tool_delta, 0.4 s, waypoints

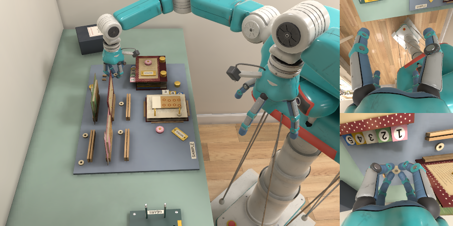R -189 813 915, 0 100 0, -76 0 -65, 16, tips 0 -15 123, 15 0 123, 0 15 123, -15 0 123. L 220 486 431, 0 100 0, -66 0 75, 126, tips 0 73 123, 73 0 123, 0 -73 123, -73 0 123. Base. Camera 883, 2 75 66, 100 -3 0

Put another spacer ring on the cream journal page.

R514499410500500500498t500501499i499500500m500498499r501500500 L501501500500500500500 B501500500
